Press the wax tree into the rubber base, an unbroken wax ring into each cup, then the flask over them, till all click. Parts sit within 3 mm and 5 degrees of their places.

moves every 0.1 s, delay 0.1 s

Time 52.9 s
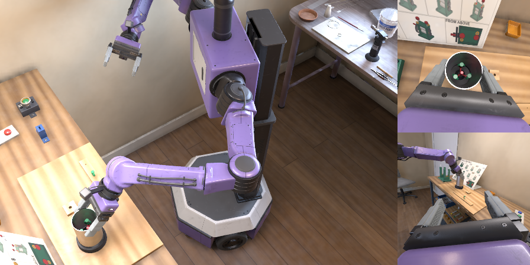C550 R431770546487507401407465510094e461757681 L416798408442575467450499586075e532761429

hold
hold
L500500501
L500502501
L500506501
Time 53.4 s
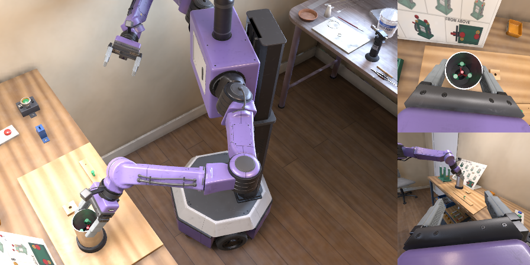C550 R431770546487507401407465510094e461757681 L416799408442575467450499586075e532761429

L501508501
L501510501
L501510500
L500511500
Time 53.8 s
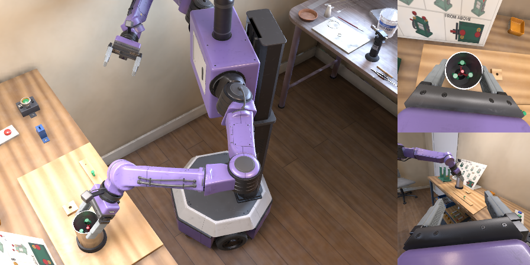C550 R431770546487507401407465510094e461757681 L416802408442575467450499586075e532762429

L499511500
L499514499
L498517499
L498519498
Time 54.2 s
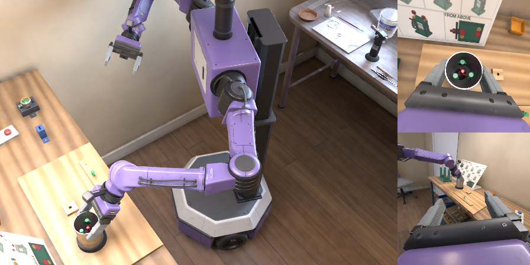C550 R432770547487507401407465510094e461757681 L416803408441573466450500586075e532762429

hold
L499515498
L500510499
L500506500
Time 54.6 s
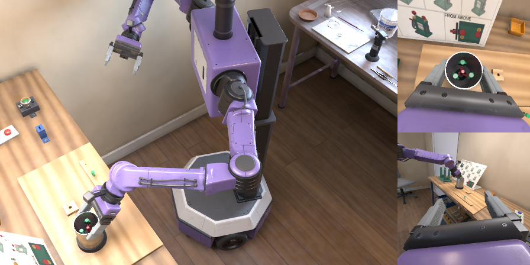C550 R431770547487507401407465510094e461757681 L416803408441573466450500586075e532762429

L501502500
L501498501
L501494501
L501493501
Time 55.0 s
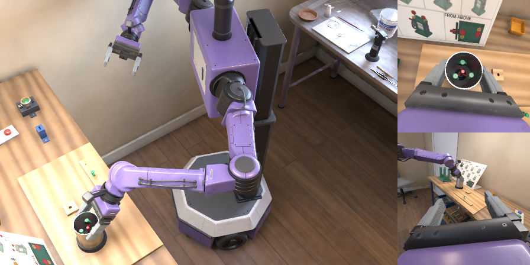C550 R431770546487507401407465510094e461757681 L416803408442574466450500586075e532762429

hold
hold
hold
hold
L500502501
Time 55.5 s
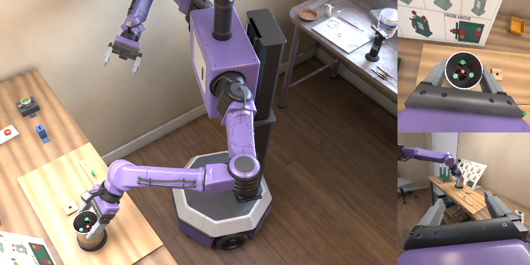C550 R431770546487507401407465510094e461757681 L416801408442575467450499586075e532761429

L500506501500500500519
L501506501
hold
hold
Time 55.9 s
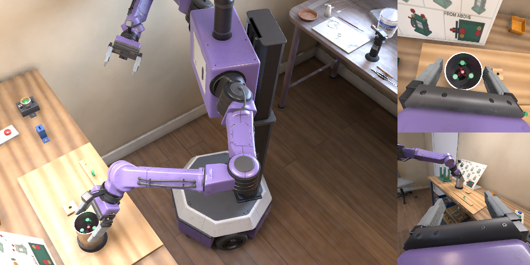C550 R431770547487507401407465510094e461757681 L416803408442575467450499586094e532762429

hold
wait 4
L499501500
hold
L499501500
